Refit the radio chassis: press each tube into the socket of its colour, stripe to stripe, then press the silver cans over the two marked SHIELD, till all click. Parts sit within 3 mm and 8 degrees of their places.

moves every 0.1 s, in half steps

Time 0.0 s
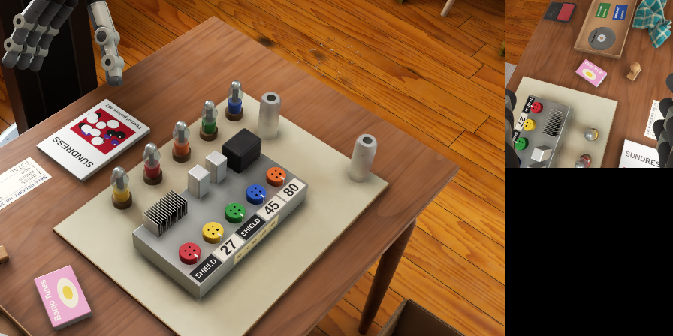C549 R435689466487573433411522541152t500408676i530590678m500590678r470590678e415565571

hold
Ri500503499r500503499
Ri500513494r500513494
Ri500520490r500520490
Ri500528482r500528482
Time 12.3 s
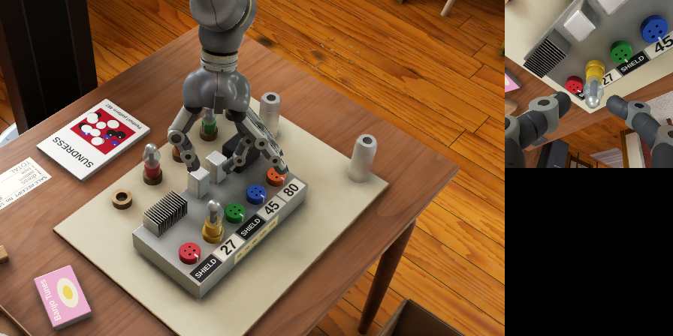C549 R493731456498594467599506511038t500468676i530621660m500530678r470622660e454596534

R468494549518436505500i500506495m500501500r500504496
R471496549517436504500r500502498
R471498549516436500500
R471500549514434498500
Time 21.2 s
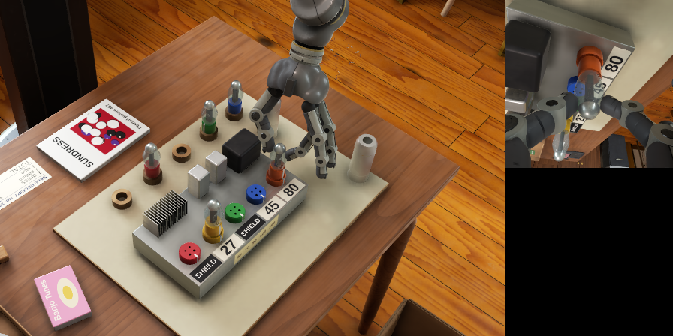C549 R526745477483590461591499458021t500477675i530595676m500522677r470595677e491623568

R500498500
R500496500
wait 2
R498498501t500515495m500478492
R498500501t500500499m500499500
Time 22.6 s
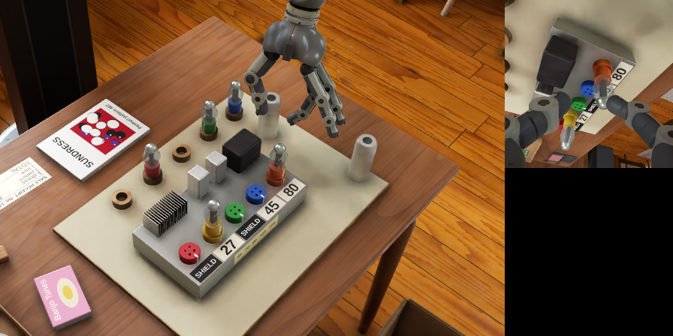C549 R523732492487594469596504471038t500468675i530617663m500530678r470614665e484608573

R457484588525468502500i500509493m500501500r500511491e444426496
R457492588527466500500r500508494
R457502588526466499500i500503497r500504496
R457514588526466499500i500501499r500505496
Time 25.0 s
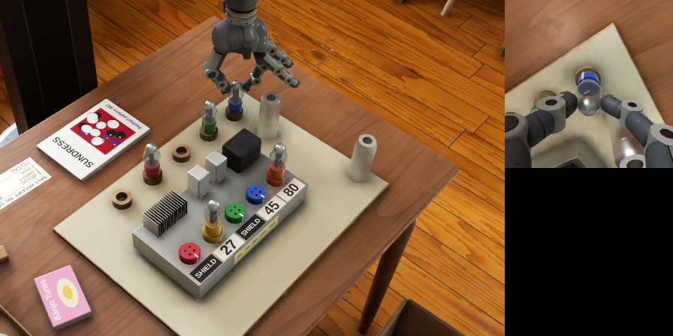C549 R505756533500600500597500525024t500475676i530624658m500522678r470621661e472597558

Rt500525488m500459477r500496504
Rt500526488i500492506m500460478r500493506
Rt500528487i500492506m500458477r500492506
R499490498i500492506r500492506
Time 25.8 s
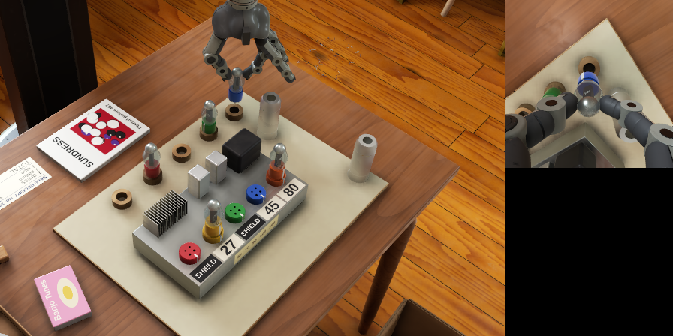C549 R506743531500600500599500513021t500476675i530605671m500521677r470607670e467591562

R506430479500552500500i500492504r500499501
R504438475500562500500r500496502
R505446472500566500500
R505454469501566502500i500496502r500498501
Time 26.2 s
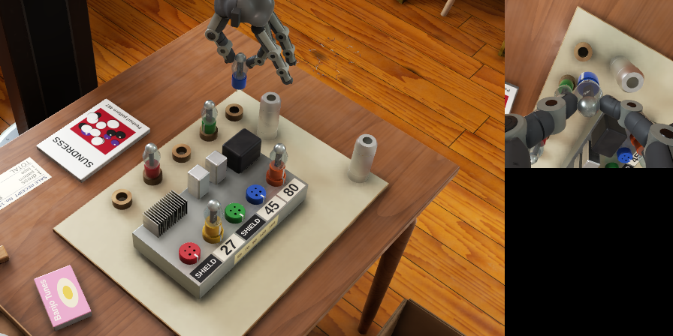C549 R506730525500600500594500466021t500476675i530598675m500521677r470604672e462585569

R505460461501566502500r500497502
R507468454498568501500r500496502
R509474450498568501500r500497502
R508480448500566500500
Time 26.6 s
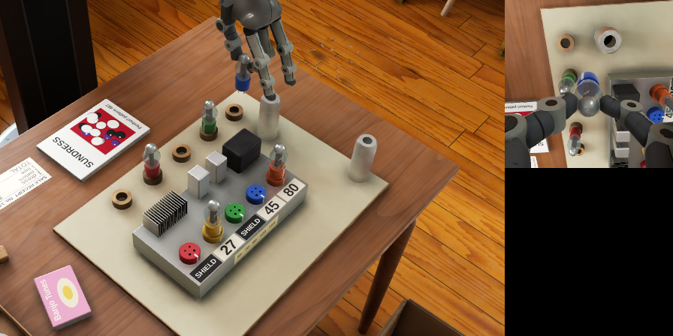C549 R508723515500600500564500423021t500476675i530595676m500521677r470601674e463585571

R508486445500566500500r500499500e526522499
R508492442500568500500m500458478r500500499e531528499
R509494444500568500500
R509496444500566500500r500497501
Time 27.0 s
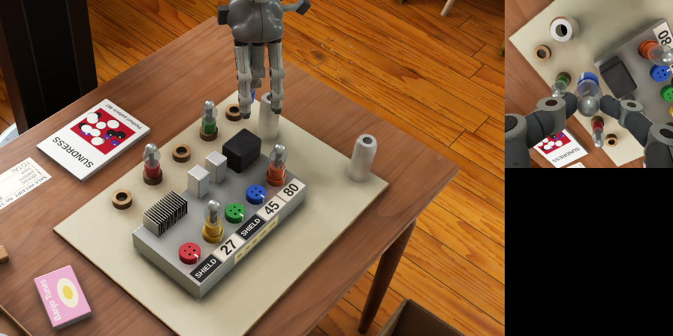C549 R510721502500600501516501401021t500476675i530595676m500521677r470601674e469591570

R508498442499566498500r500495502
R508500442499566498500
R509502444500566500500
R509504444500568500500
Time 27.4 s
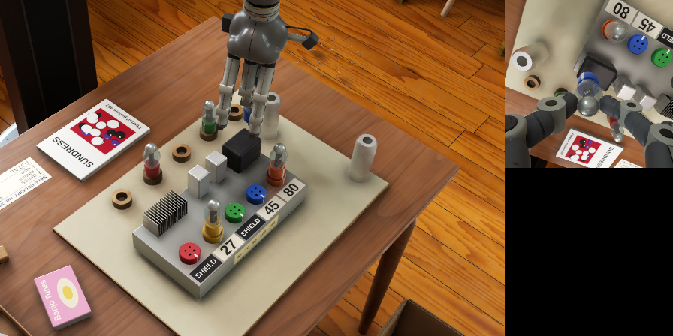C549 R512721489500600501464501407021t500476675i530595676m500521677r470596676e476599566

R506506444497568500500
R506508444497566500500
R508510445500566500500e530554479
R509516444500566500500
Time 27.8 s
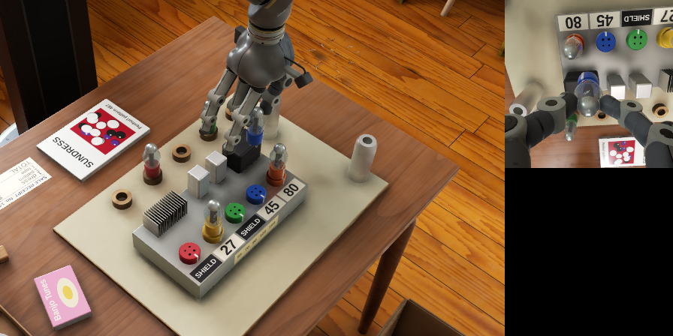C549 R514723477499600501422500437021t500476675i530595676m500521677r470596676e483610561

R509526444499564498500
R508540448499558498500
R506554452499546498500
R507556465499530498500
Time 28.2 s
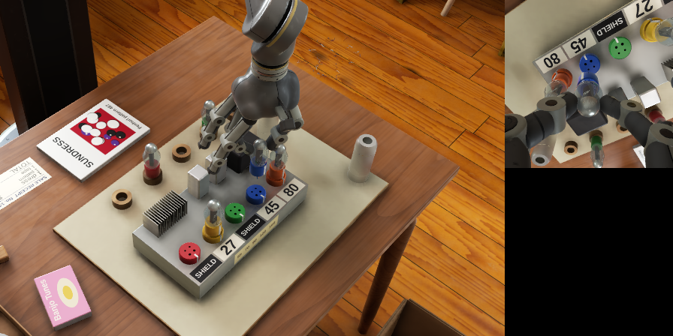C549 R515733466500600501404500473021t500476675i530595676m500521677r470596676e487625553

R503548482499514498500
R499532496
hold
R500502500
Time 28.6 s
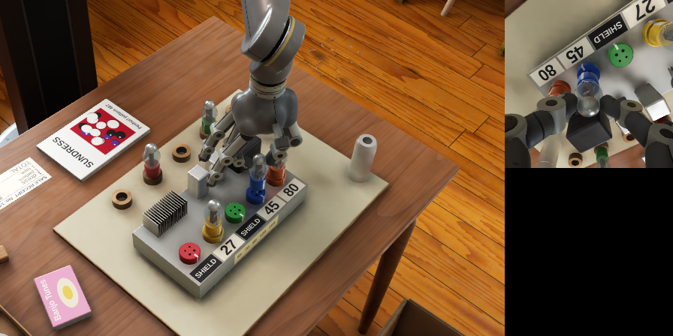C549 R516739464500600500403500476021t500476675i530595676m500521677r470596676e488630550

hold
hold
R500500500498500501500
R501504502
R501508502498498501500
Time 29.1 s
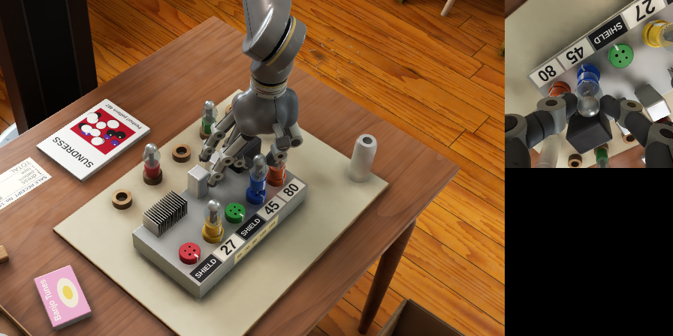C549 R516740465500600500403500476021t500476675i530595676m500521677r470596676e489631551

R500510500
R499512498
R499512498
R500510500
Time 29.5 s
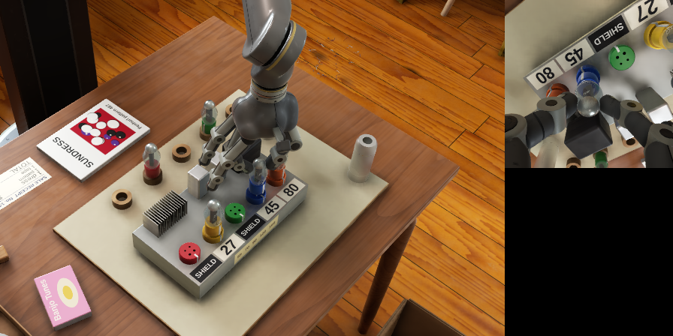C549 R516742464499600499403499475021t500476675i530595676m500521677r470596676e489632550

R500510500
R498508501
hold
hold
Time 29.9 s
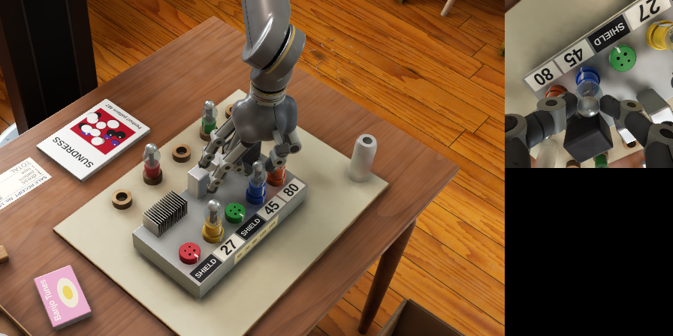C549 R516744464499600499403499475021t500476675i530595676m500521677r470596676e489633550

hold
R500512500
R500524500
R501530502
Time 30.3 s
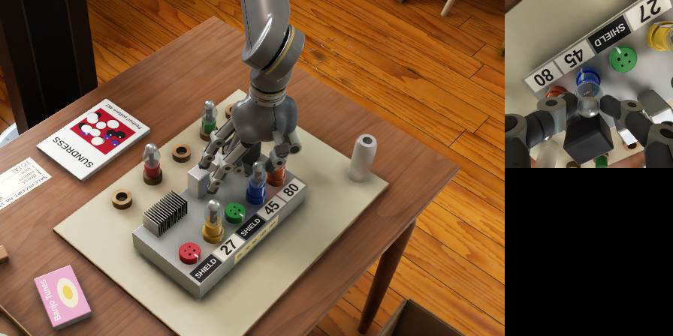C549 R516744464500600499403499475021t500477675i530595676m500521677r470596676e489633550

R500536500
R498536501
R498534501
R498520501
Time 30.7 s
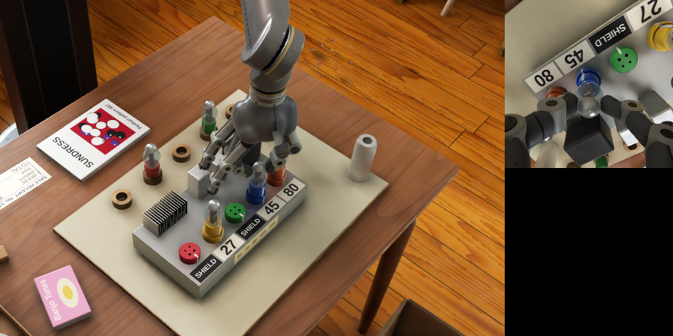C549 R516744464500600499403500475021t500477674i530595676m500521677r470596676e489634550

R498506501
R500500500
R500498500
hold
R500498500
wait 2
R500500500t500514495m500477491
Rt500499500m500499500
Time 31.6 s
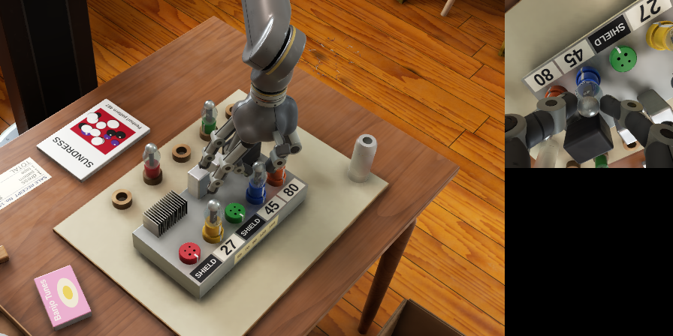C549 R516744464499600499403499475023t500476675i530595676m500522678r470596676e489633550

Rt500498500m500501500
R500498500t500497500m500502500
R500482500t500497500m500503500e502496506
R500464503t500494500i500509496m500506500r500508496
R493452514500502500500i500517491m500506500r500516491
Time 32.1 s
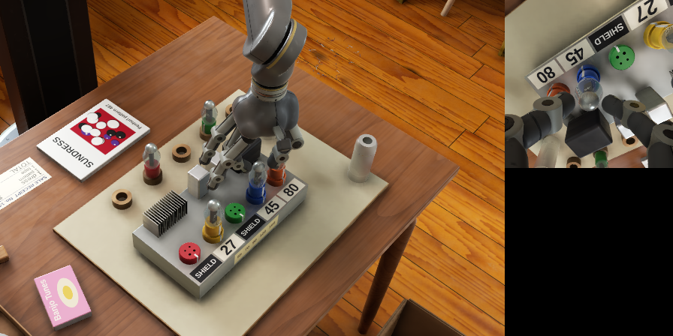C549 R516740465499600499403499475030t500472675i530596676m500525678r470597675e489631551

R485448529501504502500i500521487m500505500r500517490
R472456556503506500500i500518487r500516490
R461468580503510500500t500499501i500512491r500513491
R454480593501512502500i500509492r500510492
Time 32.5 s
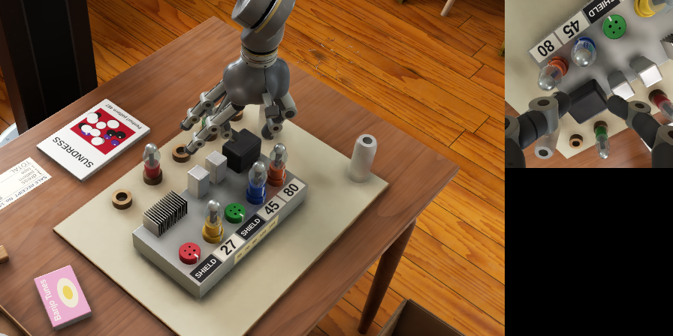C549 R510730476500600500402500480039t500468675i530618662m500530678r470617663e488619562

R451490599501514502500i500506495r500507494
R451504602503514500500r500505496e491460577
R451516599504512502500
R453534595504512502500
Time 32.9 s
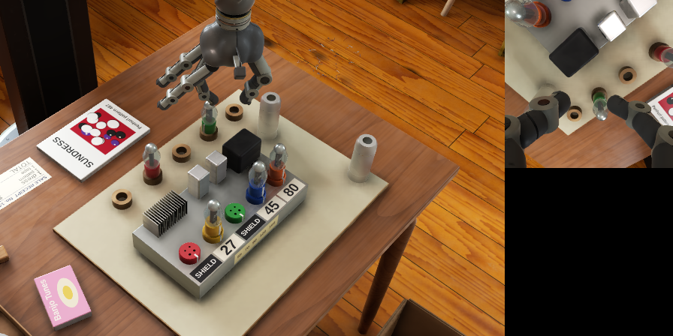C549 R500731499500600501400501490039t500468676i530624657m500530678r470625657e485608580

R457548588504512502500
R464554571503510500500
R472552553501506502500
R485548532
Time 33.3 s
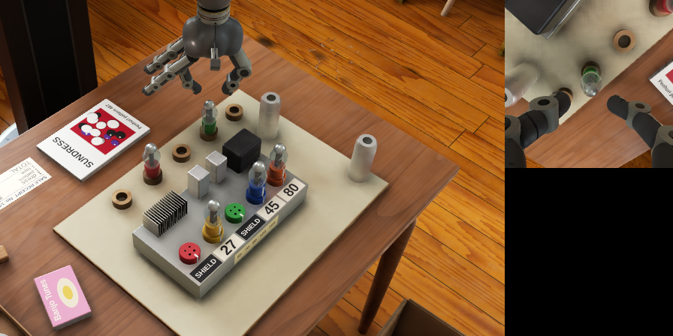C549 R492742515501600503400501498039t500468676i530624657m500530678r470625657e486608587

R496538511
R498522501
hold
hold
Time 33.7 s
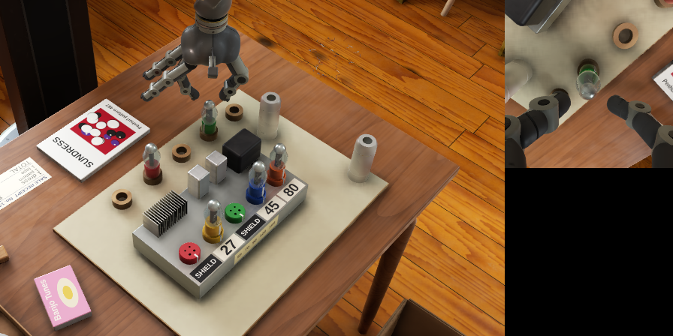C549 R491747516500600503400500498039t500468676i530624657m500530678r470625657e487611587

hold
R502514499
R500528500
R500534500e514528495
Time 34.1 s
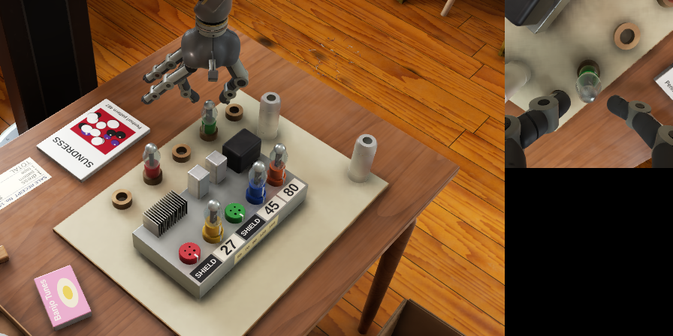C549 R491750516500600503400500498039t500468676i530624657m500530678r470625657e488613586

R498534501t500505500m500496500
R500526503t500513500m500488500
R500516500
Rt500502500m500499500
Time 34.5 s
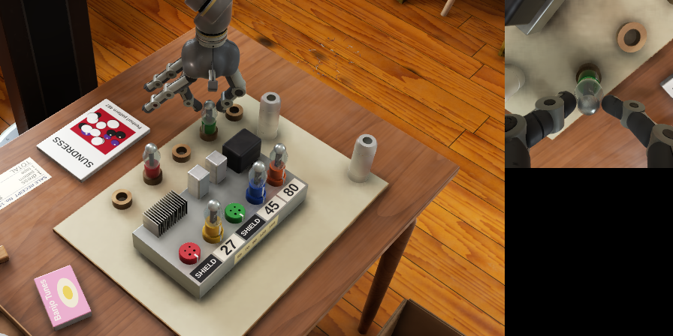C549 R491756517500600503400500498024t500475676i530624657m500523678r470625657e491617585

Rt500508496i500497502m500488495r500498502
Rt500518492i500493506m500471487r500495504
Rt500528486i500493506m500458477r500491507
R500498500t500527487i500492506m500459478r500492507
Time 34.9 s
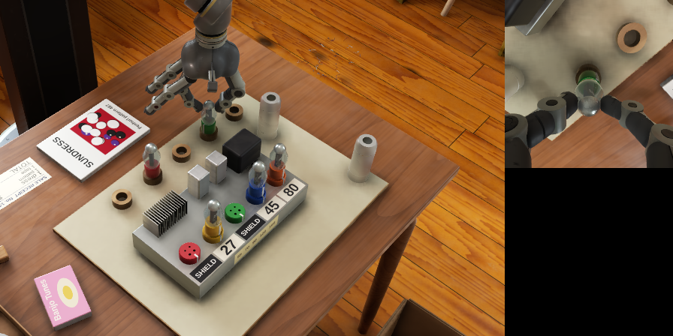C549 R491756517500600503400500498021t500477675i530619661m500522677r470620661e491618585

R500480500t500528487i500492506r500492506
R502456496500498500500t500527488i500492506m500459478r500492506
R504432480500488500500i500492505r500492505
R507420462500476500500i500492505r500492505
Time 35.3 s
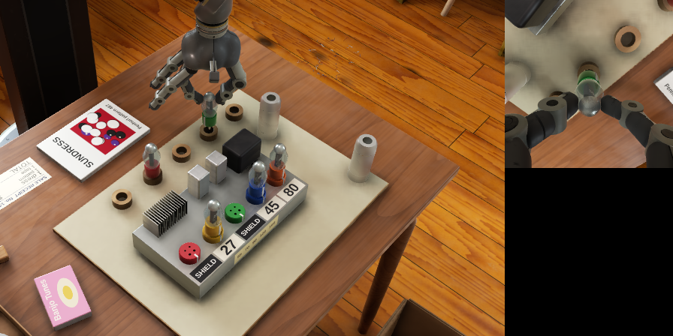C549 R492747515500600503400500494021t500477675i530610668m500522677r470610668e488612585

R510420448500462500500i500492505r500492505
R514426443501450502500i500492505r500492505
R515434439501444502500i500492504r500493504
R516440433500442500500
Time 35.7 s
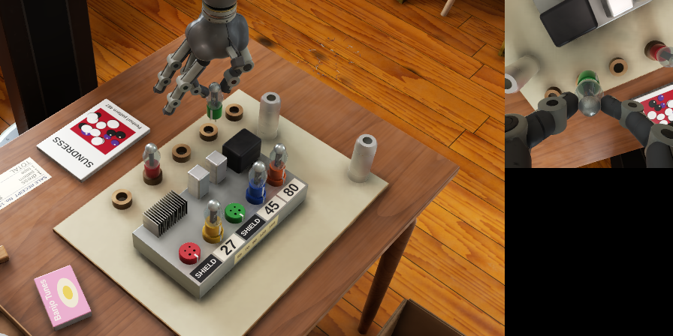C549 R494731502499600503409500459021t500477675i530601674m500522677r470601674e481602578

R516450427500442500500
R518462420500442500500i500496501r500498501e488500441
R520476416500442500500e494512436
R521488415500442500500e493518429
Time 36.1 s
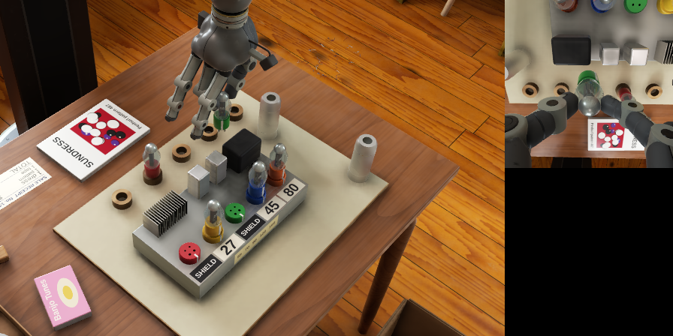C549 R498722485497600502436500423021t500477675i530595676m500522677r470599675e478602565

R521496412499442498500e492524424
R520506413500444497500e492532424
R518518415500444497500
R518532418499444498500
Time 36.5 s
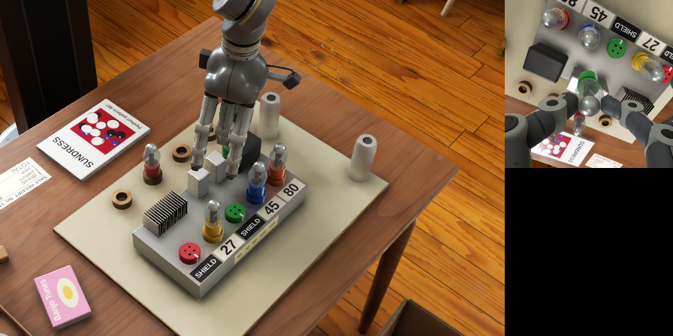C549 R503723465497600501476500403021t500477675i530594676m500522677r470598675e476609548

R519552430499454498500
R513566446499468498500
R508564469499482498500
R504550489
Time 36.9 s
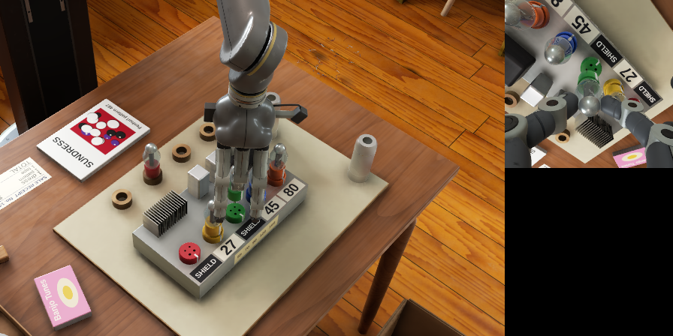C549 R505736453497600501503501400021t500477675i530594676m500522677r470598675e476622535

R502526499
hold
hold
hold
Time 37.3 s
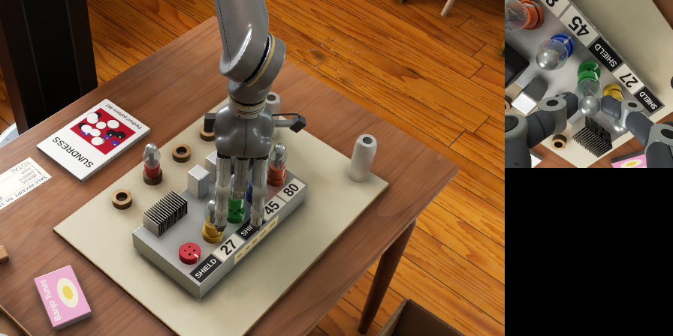C549 R505739453497600500503500400021t500477675i530594676m500522677r470598675e476623534

R501502502497500500500
R500506503496500498500
R500508503496500498500
R500510503
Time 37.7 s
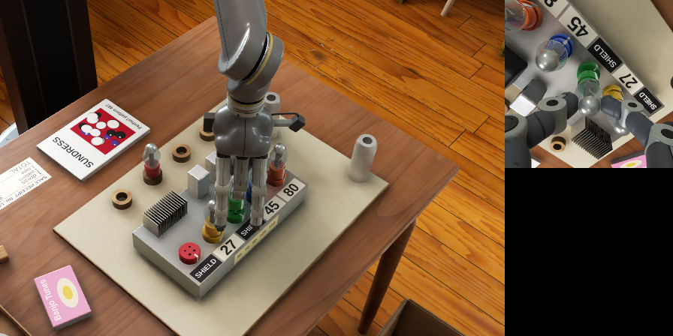C549 R505740453498600498503498400021t500477675i530594676m500522677r470598675e476623535

R501512502
R500512500
R500510500
R500508500
